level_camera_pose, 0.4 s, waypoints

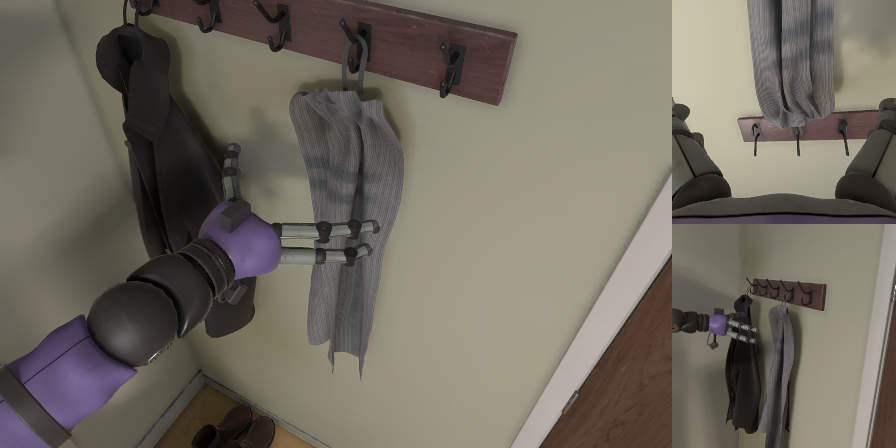R -42 414 466, 57 10 81, -81 -9 58, 126, tips 18 -101 127, 18 102 129, -18 102 129, -18 -102 129. Camera 1768, -1 71 71, 100 1 0
R489603366557510581419491558126t500500500i500500500m500500500r500500500

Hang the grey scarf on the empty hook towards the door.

R493595378547469583413500550126
